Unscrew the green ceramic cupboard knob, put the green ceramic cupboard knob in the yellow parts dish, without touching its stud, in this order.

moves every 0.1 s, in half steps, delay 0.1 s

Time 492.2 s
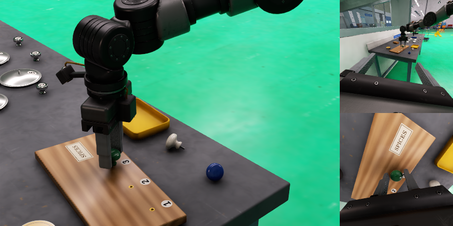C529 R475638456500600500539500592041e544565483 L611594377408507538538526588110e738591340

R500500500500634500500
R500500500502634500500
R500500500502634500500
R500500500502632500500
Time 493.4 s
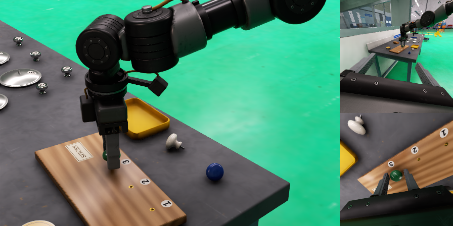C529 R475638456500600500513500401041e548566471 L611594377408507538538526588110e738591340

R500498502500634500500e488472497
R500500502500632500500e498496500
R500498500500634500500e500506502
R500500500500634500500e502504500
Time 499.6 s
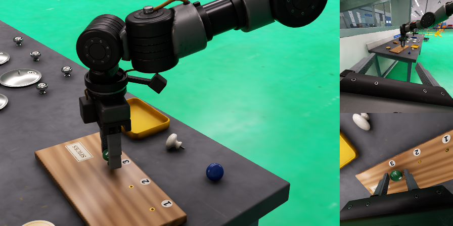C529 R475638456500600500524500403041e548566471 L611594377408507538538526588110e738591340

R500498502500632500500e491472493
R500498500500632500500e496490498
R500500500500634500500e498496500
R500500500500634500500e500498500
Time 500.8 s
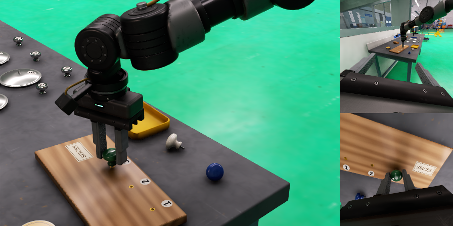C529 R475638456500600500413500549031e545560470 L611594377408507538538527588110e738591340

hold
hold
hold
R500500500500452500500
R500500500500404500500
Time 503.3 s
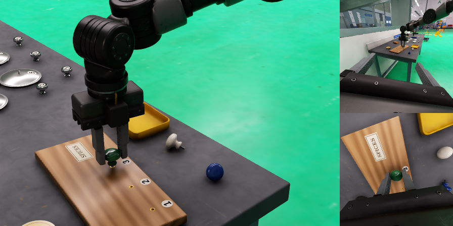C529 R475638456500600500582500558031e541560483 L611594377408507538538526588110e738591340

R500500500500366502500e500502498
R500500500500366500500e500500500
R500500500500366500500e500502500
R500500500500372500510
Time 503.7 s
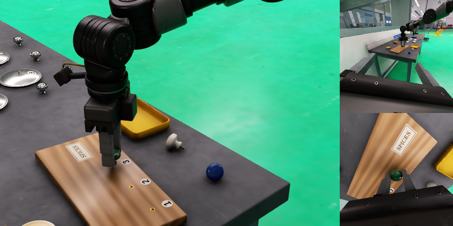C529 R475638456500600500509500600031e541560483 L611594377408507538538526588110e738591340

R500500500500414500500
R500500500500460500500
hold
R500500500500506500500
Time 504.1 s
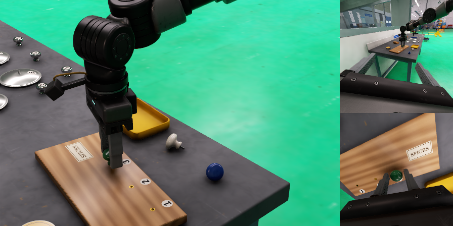C529 R475638456500600500460500592041e541558483 L611594377408507538538526588110e738591340

R500500500500548500500
R500500500500594500500e510526503
R500500500500626500500
R500500500500634500500
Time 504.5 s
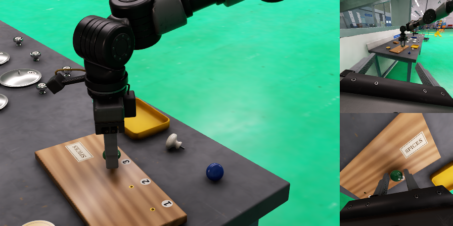C529 R475638456500600500497500600041e541560483 L611594377408507538538526588110e738591340

R500500502500636500500
R500500500500634500500
R500500500500634500500
R500500500500634500500
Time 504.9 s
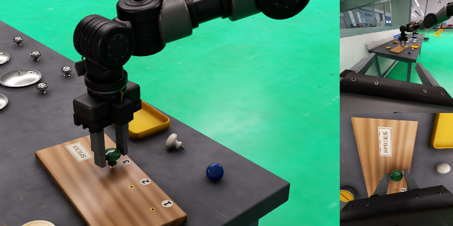C529 R475638456500600500574500567041e545567483 L611594377408507538538526588110e738591340

R502500500500634500500
R502500500502632500500
R500500500502632500500
R500500500502634500500
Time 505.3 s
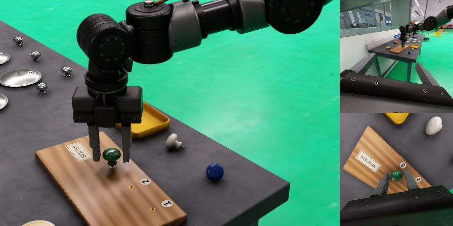C529 R475638456500600500599500486041e549573480 L611594377408507538538526588110e738591340

R500500500500634500500e501486470
R500500500500632500500
R500500500502632500500
R500498500502634500500
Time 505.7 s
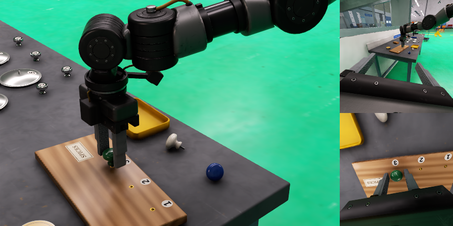C529 R475638456500600499554499416041e549571475 L611594377408507538538526588110e738591340

R502498500502634500500
R500498500500632500500
R500498500500634500500e485462489
R500500500500634500500e492476495
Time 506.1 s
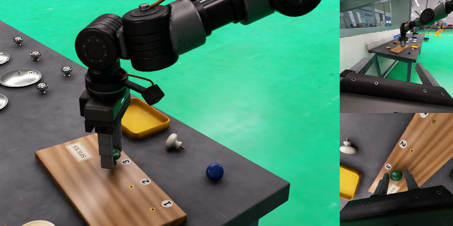C529 R475638456500600500470500405041e546563470 L611594377408507538538526588110e738591340

R500500502502634500500e498494498
R500500500500634500500e500500500
R500500500500634500500e500500500
R500500500500634500500e500500500
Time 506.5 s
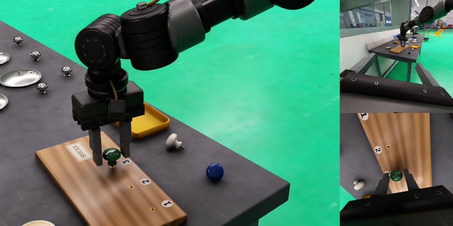C529 R475638456500600500408500461041e545560470 L611594377408507538538526588110e738591340

R500500500500634500500e498502502
R498498500500626500485e498498502
R500500500500586500500
hold
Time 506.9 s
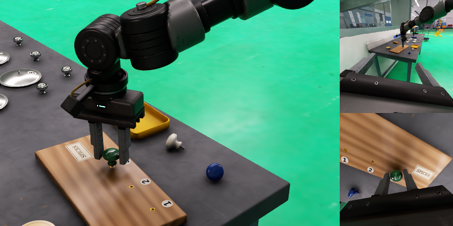C529 R475638456500600500409500542032e545560470 L611594377408507538538527588110e738591340

Re504510500
hold
hold
hold
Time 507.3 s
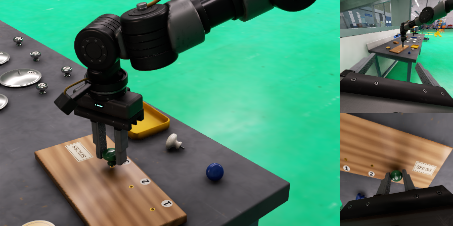C529 R475638456500600500413500550031e546561470 L611594377408507538538526588110e738591340

hold
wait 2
R500500500500452500500
R500500500500404500500
R500500500500370500500
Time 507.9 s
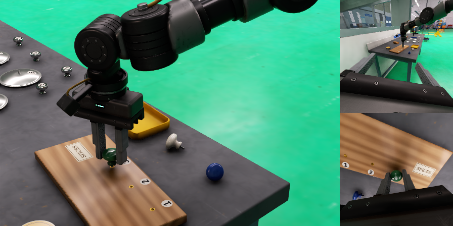C529 R475638456500600500406500535031e546561470 L611594377408507538538526588110e738591340

R500500500500364500500
R500500502500364500500
R500500502500366500500
R500500502500366500500
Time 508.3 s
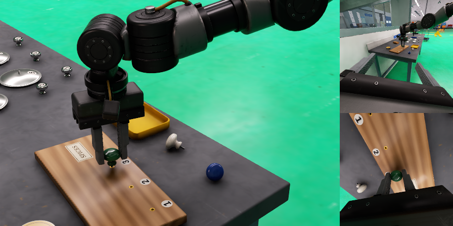C529 R475638456500600500413500451031e549569473 L611594377408507538538526588110e738591340

R500500500500366500500
R500500500500364500500
R500500502500366500500
R500500502500366500500e484486527
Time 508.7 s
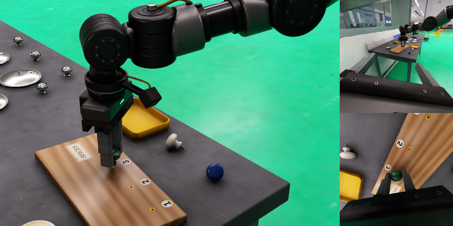C529 R475638456500600500481500402031e549573477 L611594377408507538538526588110e738591340

R500500502500366500500
R500500502500366500500
R500500500500366500500
R500500500500366500500
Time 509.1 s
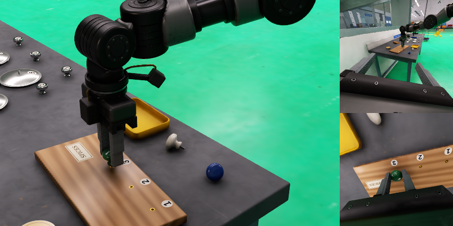C529 R475638456500600500562500422031e546570482 L611594377408507538538527588110e738591340

R500500500500366500500
R500500500500366500500
R500500500500366500500e490474499
R500500500500366500500e494486499
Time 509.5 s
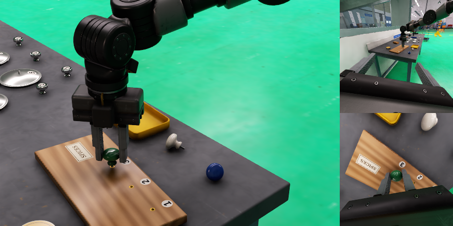C529 R475638456500600500600500497031e542561483 L611594377408507538538526588110e738591340

R500500500500366500500e500500500
R500500500500366500500e500498500
R500500500500366500500e502502500
R500500500500366500500e500498498
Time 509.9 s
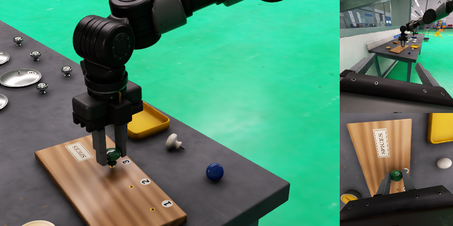C529 R475638456500600500567500574031e541560483 L611594377408507538538526588110e738591340

R500500500500364500500e500500500
R500500500500364500500e502502502
R500500500500374500511
R500500500500414500500
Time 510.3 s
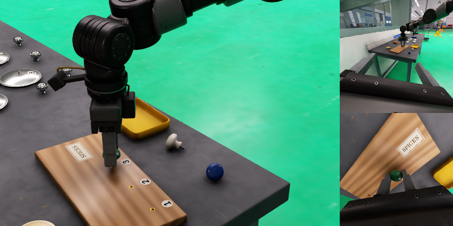C529 R475637456500600500487500599031e541559483 L611594377408507538538526588110e738591340

R500500500500460500500
hold
R500498500500506500500
R500498500500548500500e508520505
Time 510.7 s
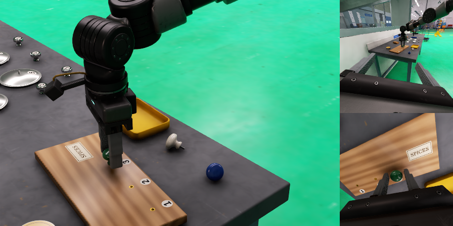C529 R475638456500600500461500592042e541558482 L611594377408507538538526588110e738591340

R500500500500594500500
R500502500500626500500
R500500502500634500500
R500500500500634502500
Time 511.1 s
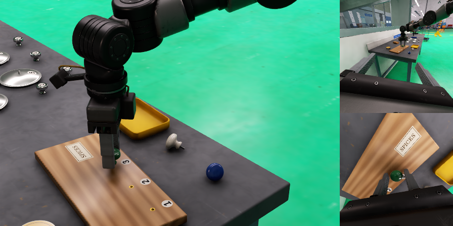C529 R475637456500600500518500598042e543562483 L611594377408507538538526588110e738591340

R502500500500634500500
R502500500500634500500
R500500500500634500500
R500500500502634500500
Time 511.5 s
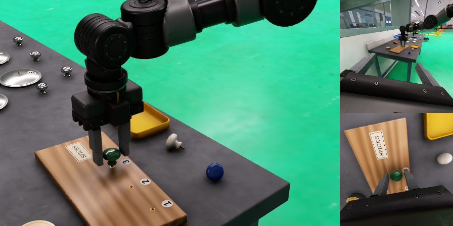C529 R475637456500600499587500549042e547570482 L611594377408507538538526588110e738591340

R500500500502634500500
R500500500502634500500
R500500500500632500500
R500500500500632500500
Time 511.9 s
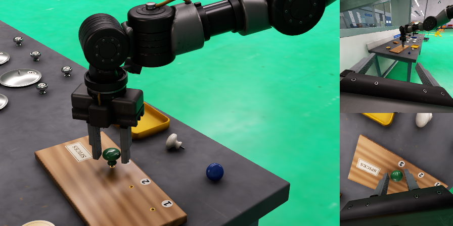C529 R475637456500600500594500465042e549573478 L611594377408507538538526588110e738591340

R502500500500632500500e495474468
R500498500502632500500
R500498500502634500500
R500498500502634500500
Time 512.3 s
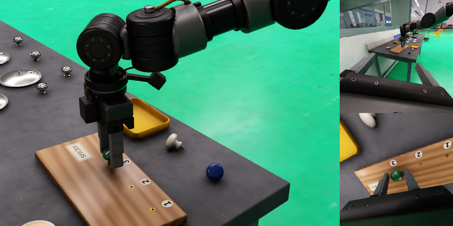C529 R475638456500600499534499406042e548568473 L611594377408507538538526588110e738591340

R500500500500634500500
R500498500500634500500e489472493
R500498502500634500500e496488498
R500500500500632500500e498498500
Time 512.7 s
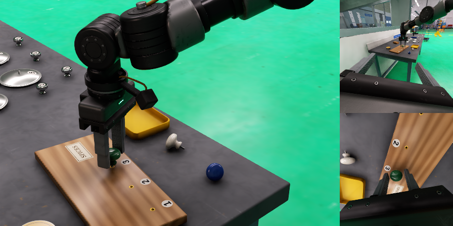C529 R475638456500600500450500413042e545560470 L611594377408507538538526588110e738591340

R500500500500632500500e500500500
R500500500500634500500e500502500
R500498500500636500500e500500500
R500500500500634500500e500502500
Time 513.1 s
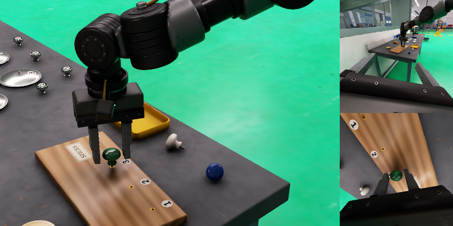C529 R475637456500600500402500481042e545560470 L611594377408507538538526588110e738591340

R500500500500628500484e500500500
R500500500500586500500
hold
hold
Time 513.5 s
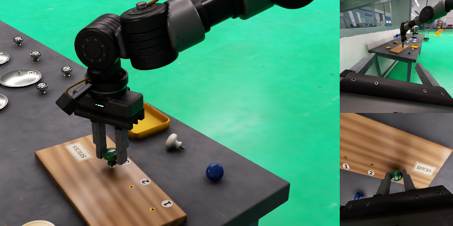C529 R475638456500600500413500549031e545560470 L611594377408507538538526588110e738591340

hold
hold
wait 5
R500498500500452500500e506518503
R498498500500404500500
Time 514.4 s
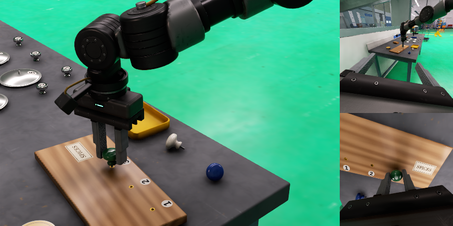C529 R475638456500600500413500549031e545559470 L611594377408507538538526588110e738591340

R500498500500370500500
R500496500500366500500
R502498500500364500500
R502498500500366500500
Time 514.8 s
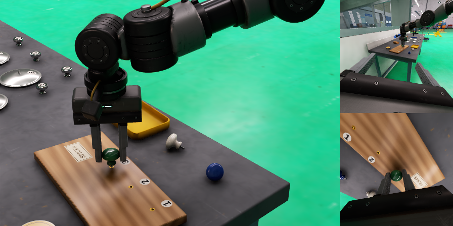C529 R475638456500600500402500481031e548566471 L611594377408507538538526588110e738591340

R502498500500368500500
R500498500500368500500
R500498502500366500500
R500498502500366500500
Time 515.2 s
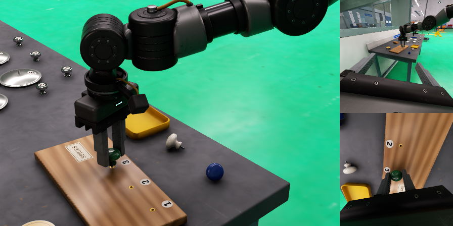C529 R475638456500600500451500413031e550572476 L611594377408507538538526588110e738591340

R500498502500366500500
R500496502500366500500
R500496502500366500500e474468522
R500498500500366500500
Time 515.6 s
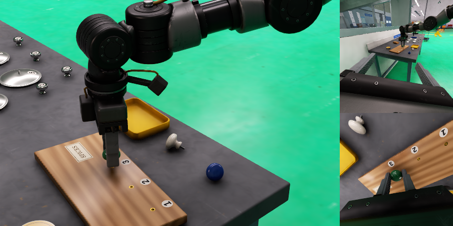C529 R475637456500600500535500406031e548572480 L611594377408507538538526588110e738591340

R502498500500368500500
R502498500500368500500
R502498500500366500500
R500498500500366500500e484464497
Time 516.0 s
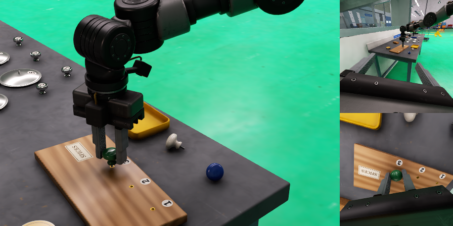C529 R475637456500600500594500466031e543564483 L611594377408507538538526588110e738591340

R500498500500366500500e492482497
R498496500500366500500e498496498
R498496500500368500500
R500498500500366500500e500498498
